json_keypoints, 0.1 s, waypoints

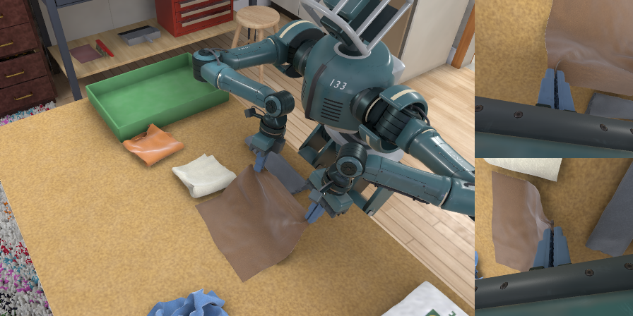R 355 47 114, 24 -1 -97, -88 -43 -22, 3. L 347 277 129, 25 -16 -95, 0 -99 17, 3. Base. Camera 871 787 999, -37 -62 -69, -86 51 1
{"right": {"points": [325.6, 48.3, 230.3, 364.9, 51.9, 116.4, 344.8, 42.1, 111.5]}, "left": {"points": [316.5, 296.1, 243.5, 346.8, 265.4, 131.0, 346.9, 287.7, 127.2]}, "base": [0.0, 0.0, 0.000]}

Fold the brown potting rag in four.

{"right": {"points": [347.4, 43.4, 234.0, 385.6, 47.2, 119.6, 364.1, 36.8, 114.7]}, "left": {"points": [347.4, 295.6, 246.9, 370.5, 261.9, 133.5, 370.6, 285.7, 129.0]}, "base": [-0.3, 0.0, 0.000]}
